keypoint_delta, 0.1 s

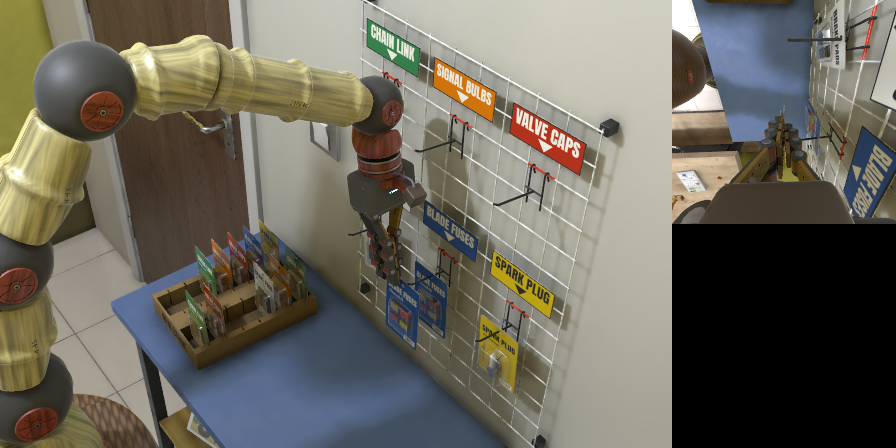R 76 921 1006, 11 98 -14, 80 0 60, 0. Base. Camera 1249, -1 64 77, 100 1 0

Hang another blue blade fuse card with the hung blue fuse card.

R503500503503499502496499497 B500500500
